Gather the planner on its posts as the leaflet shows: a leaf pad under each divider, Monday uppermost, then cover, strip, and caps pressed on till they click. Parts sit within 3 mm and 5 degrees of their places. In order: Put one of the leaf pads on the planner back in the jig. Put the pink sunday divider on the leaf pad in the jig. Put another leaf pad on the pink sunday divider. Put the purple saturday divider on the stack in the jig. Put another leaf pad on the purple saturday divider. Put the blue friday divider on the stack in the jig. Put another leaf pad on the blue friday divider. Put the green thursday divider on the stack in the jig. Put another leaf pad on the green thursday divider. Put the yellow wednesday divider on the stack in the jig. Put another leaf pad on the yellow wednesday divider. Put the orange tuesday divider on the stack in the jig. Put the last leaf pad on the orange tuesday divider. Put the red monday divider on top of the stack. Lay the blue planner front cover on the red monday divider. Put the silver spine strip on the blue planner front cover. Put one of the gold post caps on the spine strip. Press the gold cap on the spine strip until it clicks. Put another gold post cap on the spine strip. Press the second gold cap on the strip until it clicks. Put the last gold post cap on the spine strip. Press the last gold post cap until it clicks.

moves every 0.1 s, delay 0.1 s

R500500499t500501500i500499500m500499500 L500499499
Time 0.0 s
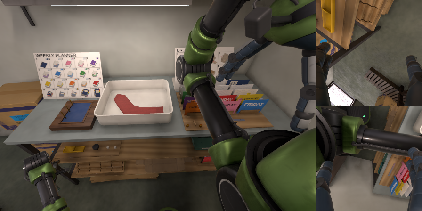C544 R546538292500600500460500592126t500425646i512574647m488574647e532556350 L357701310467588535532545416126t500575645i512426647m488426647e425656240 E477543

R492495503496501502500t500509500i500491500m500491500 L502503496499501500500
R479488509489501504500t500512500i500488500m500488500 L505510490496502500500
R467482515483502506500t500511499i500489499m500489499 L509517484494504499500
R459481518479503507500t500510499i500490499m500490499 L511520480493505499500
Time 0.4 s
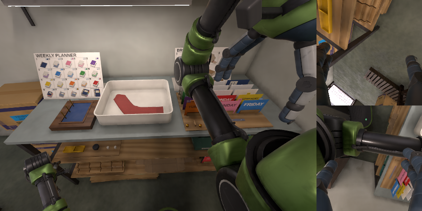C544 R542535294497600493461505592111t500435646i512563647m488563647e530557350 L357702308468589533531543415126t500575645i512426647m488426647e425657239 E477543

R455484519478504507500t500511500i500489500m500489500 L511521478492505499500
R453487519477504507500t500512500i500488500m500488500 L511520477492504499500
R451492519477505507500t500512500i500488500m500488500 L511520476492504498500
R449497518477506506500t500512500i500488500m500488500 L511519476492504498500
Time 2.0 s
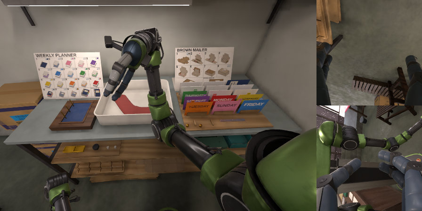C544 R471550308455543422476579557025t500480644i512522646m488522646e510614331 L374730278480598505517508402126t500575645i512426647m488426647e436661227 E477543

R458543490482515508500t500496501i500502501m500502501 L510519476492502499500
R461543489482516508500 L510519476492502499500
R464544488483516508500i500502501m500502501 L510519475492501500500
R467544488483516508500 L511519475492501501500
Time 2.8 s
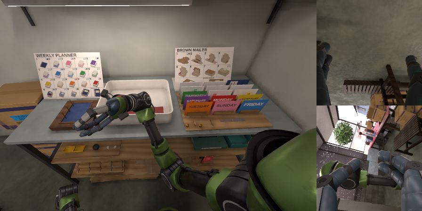C544 R445578302425502433476593529030t500476645i512523647m488523647e520650296 L381744262480597488513491401126t500575645i512426647m488426647e440662222 E477543

R480542488481516502500 L514519476493503504500
R482541489481516501500 L514518477494503504500
R484541491482516499500 L515518476495503504500
R485541493482516497500 L515517476495503505500
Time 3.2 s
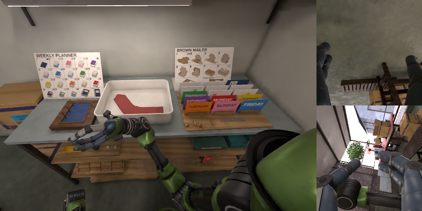C544 R437592299415486449478597512030t500476645i512523647m488523647e531659277 L386750254475595481511483402126t500575645i512426647m488426647e443662219 E477543

R487540495483516495500 L515517476496504505500
R487539496483516494500 L515517475496504505500
R488538497484517492500 L515517475497505505500
R489537497485517490500 L515516474497505505500
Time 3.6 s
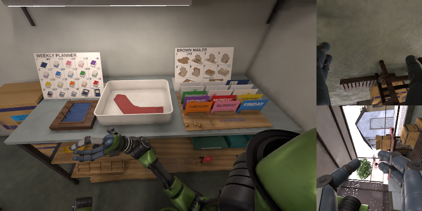C544 R432605298407483469483599495030t500476645i512523647m488523647e542662263 L390756246469592478507479403126t500575645i512426647m488426647e446663215 E477543

R490534498487517488500 L515515475498505506500
R491531499488516487500 L515515474499504505500
R491528500489516486500 L515515474500504505500
R492525500490516485500 L515514473501505505500
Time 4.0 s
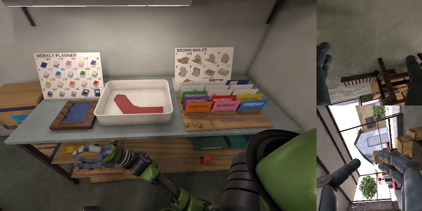C543 R428617298401493490495598482030t500476645i512523647m488523647e551662256 L395761237462590477503477403126t500575645i512426647m488426647e450662209 E477543

R494522500490516484500 L515514473502505505500
R496518500491516483500 L516513472502505505500
R498515500491515483500 L516512473503504504500
R499512500491515483500 L515511473503504504500
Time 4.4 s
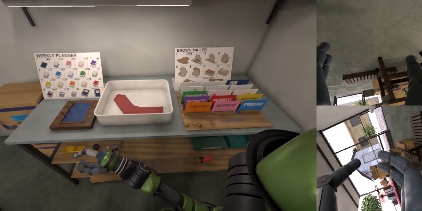C543 R426625299401511508508595471030t500476645i512523647m488523647e556662254 L400766229456588481499478402126t500575645i512426647m488426647e453661202 E477543

R500510500490515483500 L514510475504504503500
R501509500490514482500 L513509476505503503500
R501509501489513482500 L510506481
R501510502488512482500 L506503489
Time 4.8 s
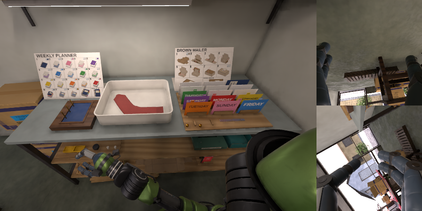C543 R426629300408532522520588458030t500476645i512523647m488523647e556662256 L404769220452587487496483402126t500575645i512426647m488426647e456660194 E477543

R501509503489510484500 L502501496501501500500
R500507504490508487500 L501500499
R500504503492506491500
hold
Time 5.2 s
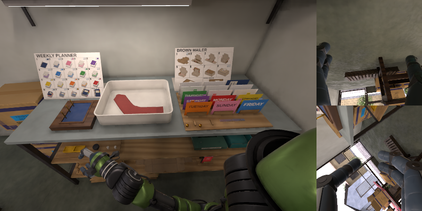C543 R426632301418550527529578444030t500476645i512523647m488523647e549663258 L405770219451587489495484401126t500575645i512426647m488426647e457659192 E477543

hold
hold
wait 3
R500497499 L500498500
R501493499e500493500 L500493500e500493500
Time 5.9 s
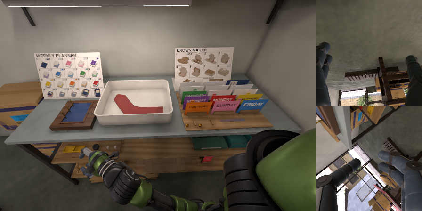C543 R426633301420553527530575441030t500476645i512523647m488523647e547663259 L406770219451587489495484401126t500575645i512426647m488426647e457659192 E477543

R501485499e500486500 L500486500e499486501
R501477500e500478500 L500477500e500478500
R501471500e498474501 L500471500e501474498
R500468500e497473501 L501467500e502472496
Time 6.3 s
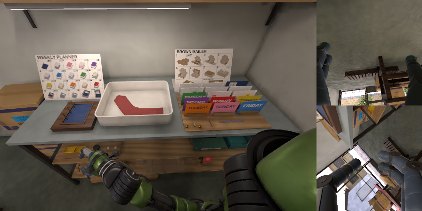C544 R423632303420553527530575441030t500476645i512523647m488523647e543662261 L402770221451587489495484401126t500575645i512426647m488426647e454659193 E477543

R500469500e498473501 L501469500e501472498
R500470500e498473500 L500470500e500472498
R501473500e500473500 L500473500e500473501
R501473500e501473500 L500473500e500473501
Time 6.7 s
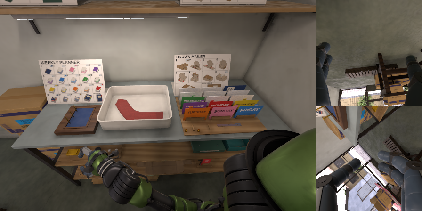C543 R424628307420553528530575441030t500476645i512523647m488523647e544659264 L403765225451587489494484401126t500575645i512426647m488426647e455655196 E477543

R501472499e500473500 L500473500e500473500
R501472499e500473500 L500472500e500473500
R501472499e500473500 L500472500e500473500
R501473500e500473500 L500473499e500473500
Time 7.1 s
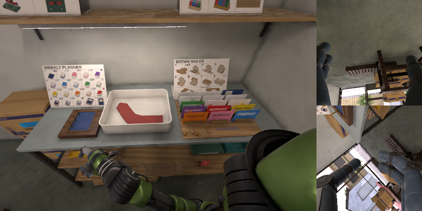C543 R423626307420553527530575441030t500476645i512523647m488523647e542658265 L402764225451587489494484401126t500575645i512426647m488426647e454654196 E477543

R500474500e500473500 L500474500e499473501
R500474500e501473500 L500474500e499473501
R500476500e503473499 L501476500e498474503
R501482500e504476499 L501482500e497478505
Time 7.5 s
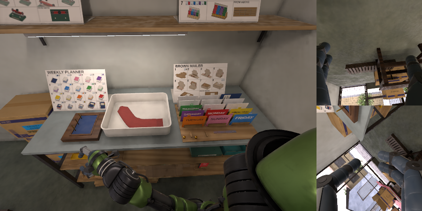C543 R422629307420553527530575441030t500476645i512523647m488523647e542660264 L401766224451587489495484401126t500575645i512426647m488426647e454656196 E477543

R501490500
L500496500
hold
hold
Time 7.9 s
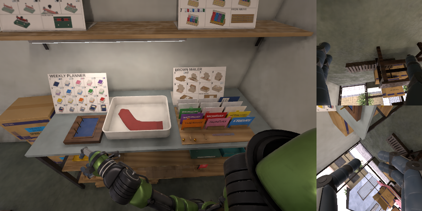C544 R425632305420553526531575442030t500476645i512523647m488523647e546661264 L406769222451587488496484401126t500575645i512426647m488426647e458658196 E477543

hold
R501499499
hold
B502499496
B509495485
B519490469
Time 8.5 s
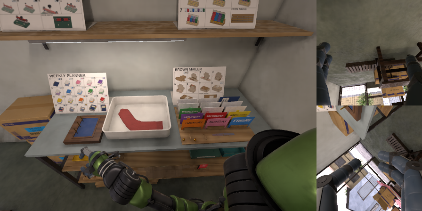C544 R425631305420553526531575442030t500476645i512523647m488523647e547661264 L406769222451587488496484401126t500575645i512426647m488426647e458658196 E477543

B528485454
B536480442
B541476433
B543474427
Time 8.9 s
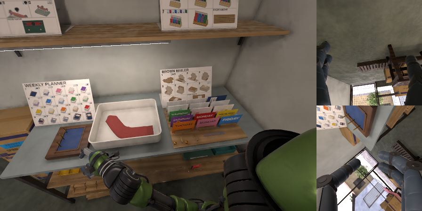C543 R429630310421553529529575441030t500476645i512523647m488523647e549660265 L407768229451587490492485402126t500575645i512426647m488426647e458657200 E477543

B543475427
B541476431
B536479438
B529483450
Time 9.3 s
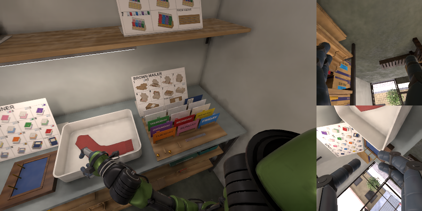C544 R427631307420553529529575441030t500476645i512523647m488523647e547661262 L405768225451587490493484402126t500575645i512426647m488426647e456658197 E477543

B521489464
B511494481
hold
hold
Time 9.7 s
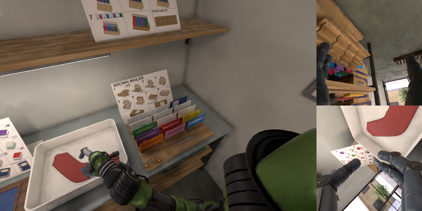C543 R424630307420553527530575441030t500476645i512523647m488523647e544660263 L403767224451586489494484401126t500575645i512426647m488426647e454656196 E477543

hold
hold
hold
hold
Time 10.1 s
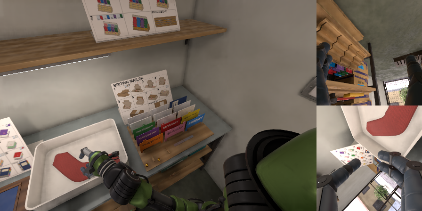C544 R424633301420553527530575441030t500476645i512523647m488523647e545663259 L403771219451587489495484401126t500575645i512426647m488426647e455660192 E477543

hold
hold
E503501
E522507
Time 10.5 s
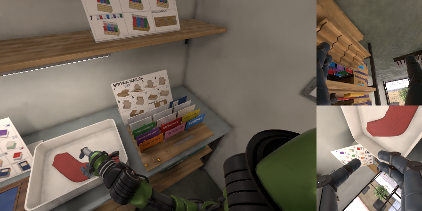C544 R424633301420553527530575441030t500476645i512523647m488523647e544663258 L403771219451587489495484401126t500575645i512426647m488426647e455660191 E477543

E552517
E583527
E599532
E593530
